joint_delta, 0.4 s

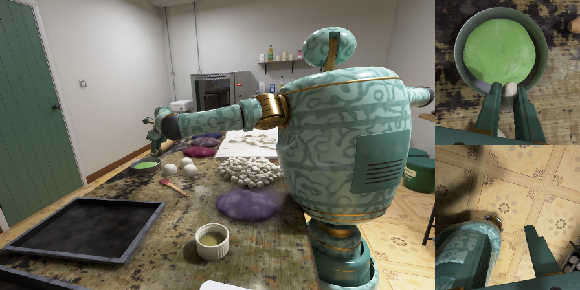R joints 81 81 -62 125 -130 119 4, 402 -370 136, 0 0 -100, -1 -100 0, 40. L joints 64 80 -50 81 89 -87 73, 520 651 106, 29 34 -89, 72 -69 -3, 16. Torso joints 229. Base. Camera -538 555 445, 93 -21 -31, -23 -97 -6

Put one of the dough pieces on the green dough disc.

L524390521251399631303499 B500500500
